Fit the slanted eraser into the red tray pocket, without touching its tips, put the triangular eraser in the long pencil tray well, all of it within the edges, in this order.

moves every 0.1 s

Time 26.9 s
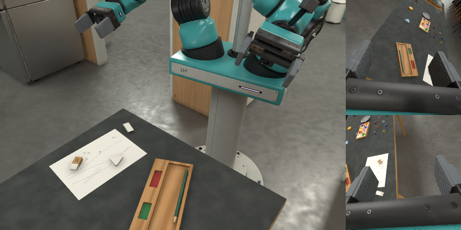C538 R440578450441532425424512564094 L546567373451524416413475543094

L500500500500500500476
L493505503502498499500
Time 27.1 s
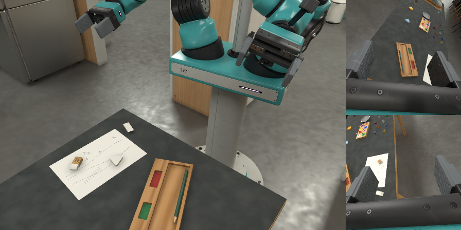C538 R440578450441532425424512564094 L546567373451524416413475543091

L481513507506494498500
L470520511510490497500
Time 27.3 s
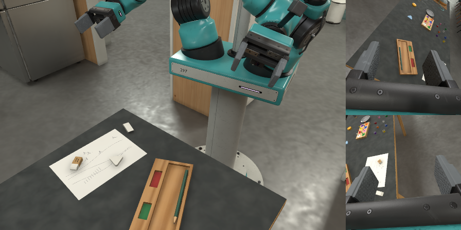C538 R440578450441532426424511564094 L541571375457530415410475537070

L464524514512488497500
L461526516513488497500
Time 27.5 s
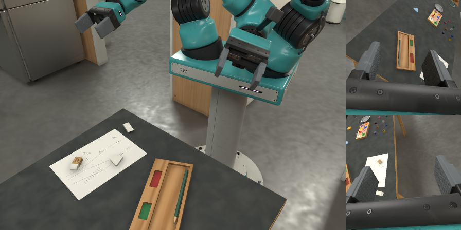C538 R440578450441532426424511564094 L533576379466539415407474525070

L460527516513487496500
L460527516513487496500
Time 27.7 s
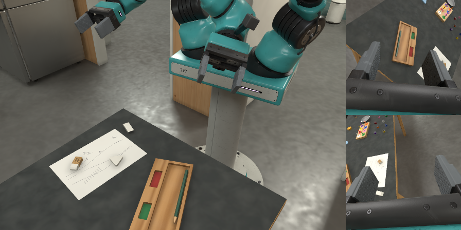C538 R440578450441532426424511564094 L524582383476548416404475513070

L461527516513488496500
L461526516513488497500
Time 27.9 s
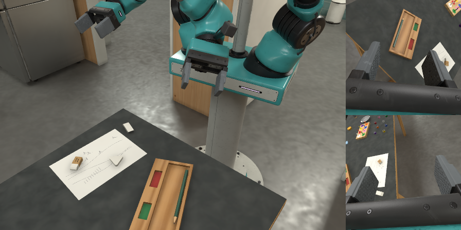C538 R440578450441532426424511564094 L515588386485557419403477502070

L460527516514487497500
L461526517514487497500
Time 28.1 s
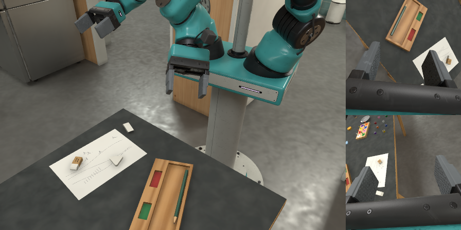C538 R440578450441532426424511564094 L507594390494565424403480490070

L460527517513487496500
L460526517513488496500
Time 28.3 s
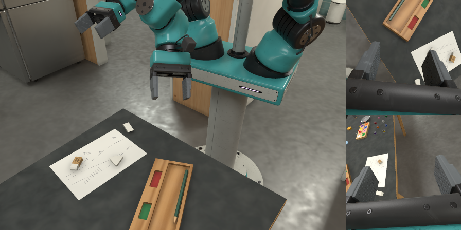C538 R440578450441532426424511564094 L500598393501570429403483481070

L461526516513488497500
L461526517513487497500
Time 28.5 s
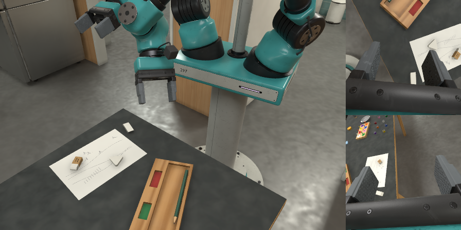C538 R440578450441532426424511564094 L489605398512578439406489469070

L461526517513487497500
L464523516512489497500
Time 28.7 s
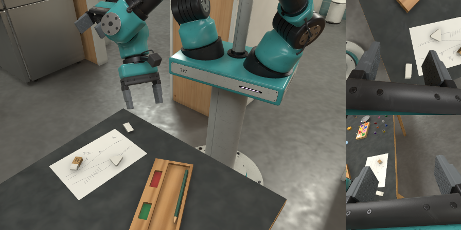C538 R440578450441532426424511564094 L482609401518582446408494461070

L472518512509491498500
L482512508506494499500
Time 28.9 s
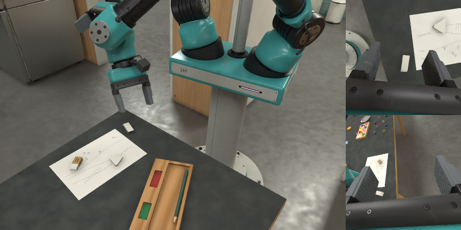C538 R440578450441532426424512564094 L476613404523586454411499454070

L493505503
hold
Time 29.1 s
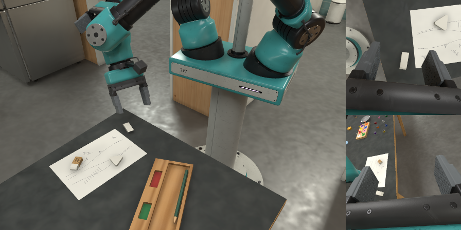C538 R440578450441532425424512564094 L474615405524587456412500452070

hold
hold
L500501500500500500462
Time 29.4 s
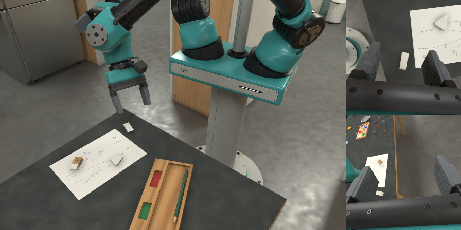C538 R440578450441532425424512564094 L474615405524587456412500452070

L497509501
L494518503
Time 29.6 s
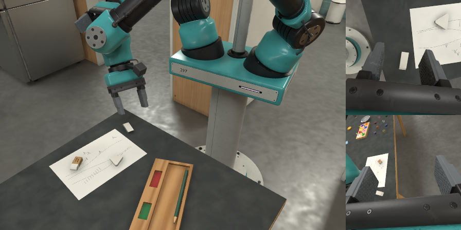C538 R440578450441532425424512564094 L473617405524587456412500452054

L491526504
L489529505500499500500
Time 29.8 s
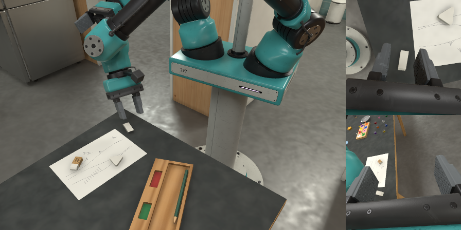C538 R440578450441532425424512564094 L471623406524587456412500452036

L491525504
L494519504
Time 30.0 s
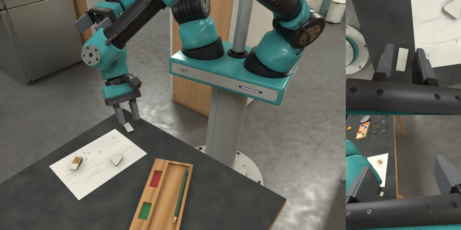C538 R440578450441532425424512564094 L470628407525587457413500451032

L496510502
hold
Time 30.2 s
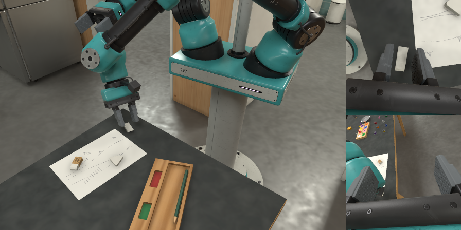C538 R440578450441532425424512564094 L469630407525587456413500451032

hold
hold
L500503500
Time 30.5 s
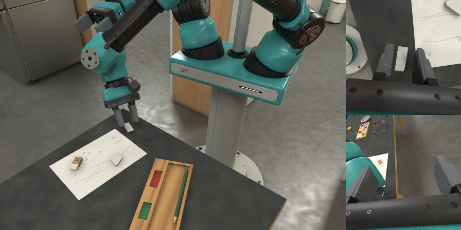C538 R440578450441532425424512564094 L469630407524587456413500451032

L500507500
L500509499
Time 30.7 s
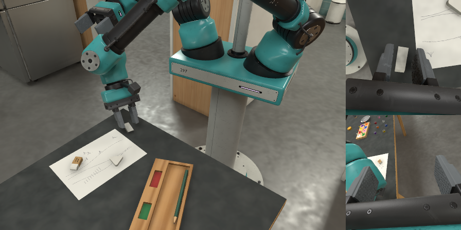C538 R440578450441532425424512564094 L469632407524587457413500451032

L501507499
L501504500
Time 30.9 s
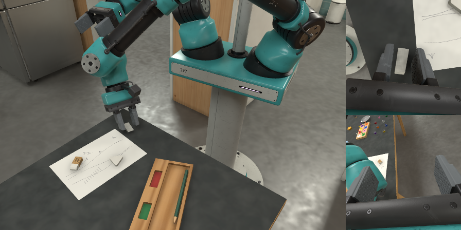C538 R440578450441532425424512564094 L469633407524587457413500451032

hold
hold
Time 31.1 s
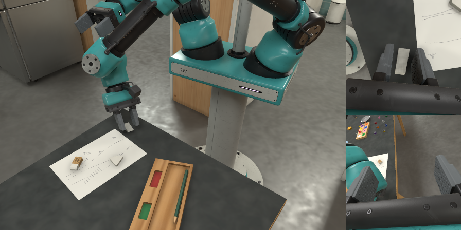C538 R440578450441532425424512564094 L469634407524587456413500451032

L499500500500500500497
hold
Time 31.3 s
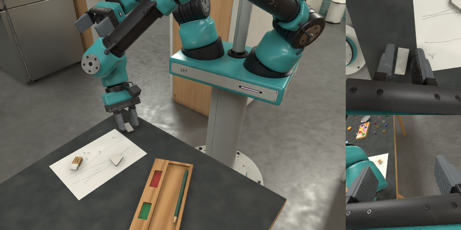C538 R440578450441532425424512564094 L469634407524587456413500451031

L500500500500500500497
L500500500500500500497
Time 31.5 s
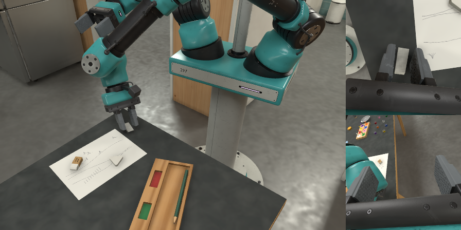C538 R440578450441532425424512564094 L469634407524587456413500451026

L500500500500500500497
L500500500500500500497
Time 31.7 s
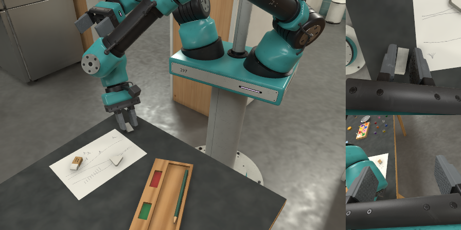C538 R440578450441532425424512564094 L469634407524587457413500451025

L500500500500500500497
L500500500500500500497
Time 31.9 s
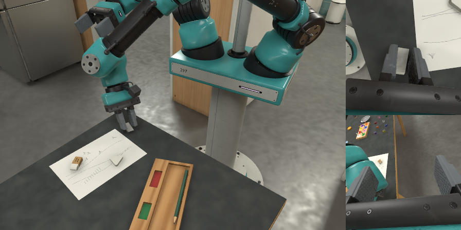C538 R440578450441532425424512564094 L469634407524587456413500451022

L500500500500500500497
L500500500500500500497
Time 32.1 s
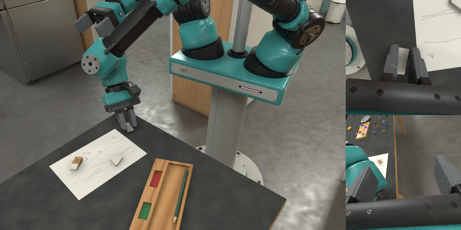C538 R440578450441532425424512564094 L469634407524587457413500451019

L500500500500500500497
hold
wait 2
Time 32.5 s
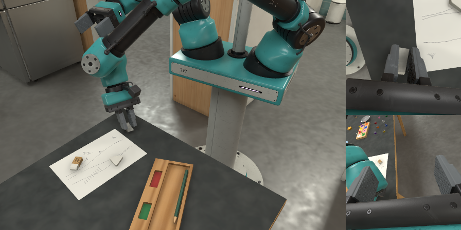C538 R440578450441532425424512564094 L469634407524587457413500451017

L500489500
L501480499500502500500
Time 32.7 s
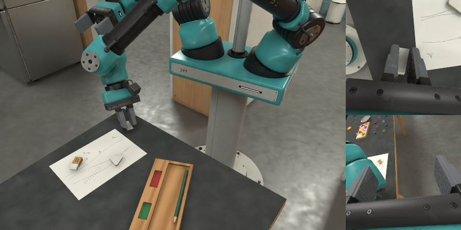C538 R440578450441532425424512564094 L469630407524587456412500452017

L503481494500508500500
L506488486500513500500
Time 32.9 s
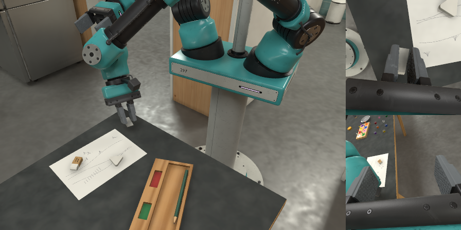C538 R440578450441532425424512564094 L469628406522587455410500456017

L512491473500516500500
L517494464500518500500
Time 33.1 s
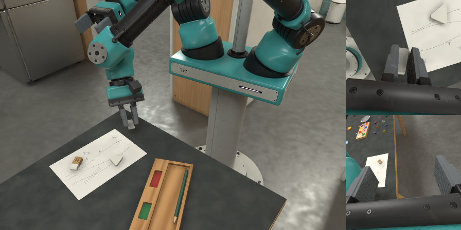C538 R440578450441532425424512564094 L472625399515587452405500470017

L522496456500518500500
L523498454500517501500
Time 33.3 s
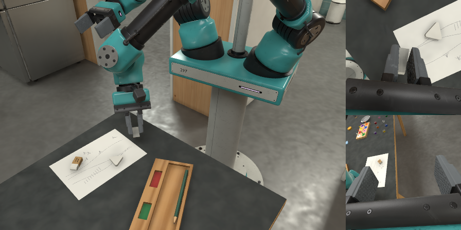C538 R440578451441532425424512564094 L476625391510586451402500480017

L524500453501516501500
L524501454500516500500
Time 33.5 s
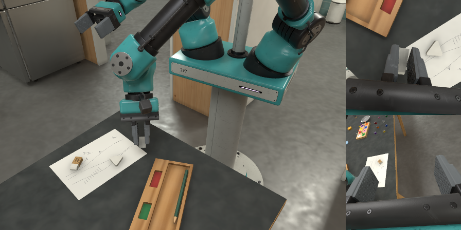C538 R440578450441532425424512564094 L482625379502587450400500496017

L523503455500517500500
L520505459500517500500
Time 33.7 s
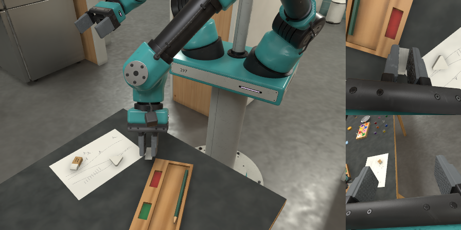C538 R440578450441532425424512564094 L487625369496587450400500509017

L516506468500515500500
L509505481500512500500
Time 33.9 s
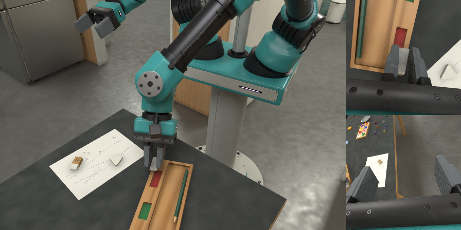C538 R440578450441532425424512564094 L490627363491587451402500519017

L504503491
L502501497500502501500
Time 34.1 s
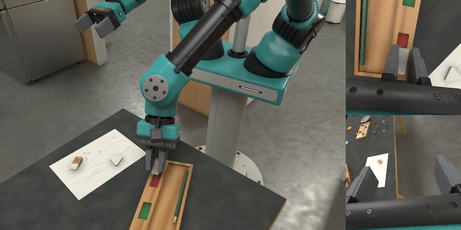C538 R440578450441532425424512564094 L491627361489587451403501522017

hold
hold
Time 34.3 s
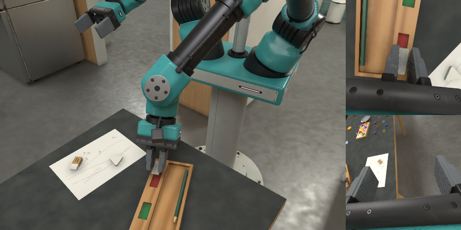C538 R440578450441532425424512564094 L491627361488587451403500523017

L499501492
L498503485
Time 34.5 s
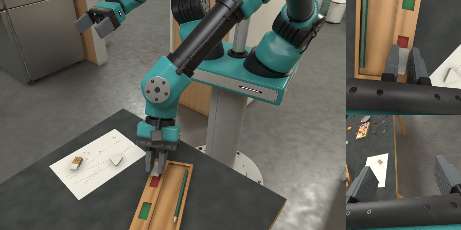C538 R440578450441532425424512564094 L490627359488587451403500523017

L498503485
L499503491
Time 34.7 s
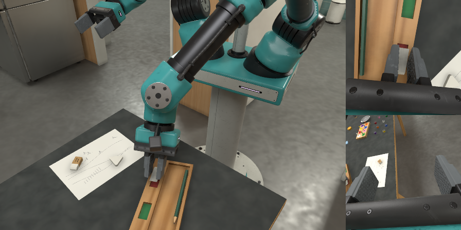C538 R440578450441532425424512564094 L490628356488587451403500523017

L500503495
L500504498
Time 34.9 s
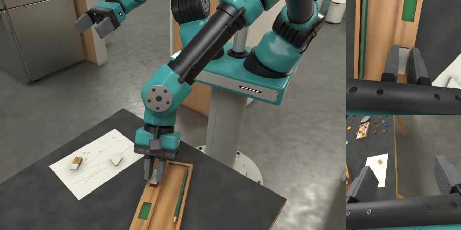C538 R440578450441532425424512564094 L490629355488587451403500523017

hold
hold
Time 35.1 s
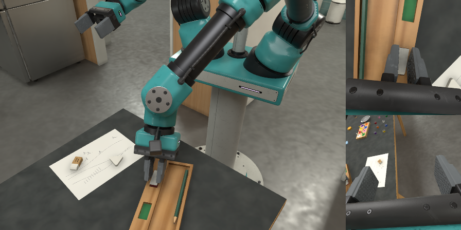C538 R440578450441532425424512564094 L490629355488587451403500523017

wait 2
L500501500
L500502500
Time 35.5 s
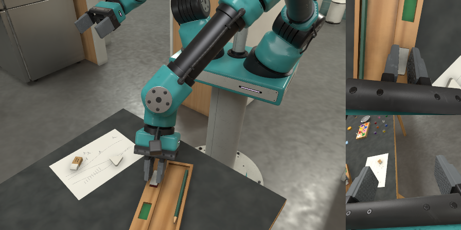C538 R440578450441532425424512564094 L490630355488587451403500523017

L500503500
L500504501
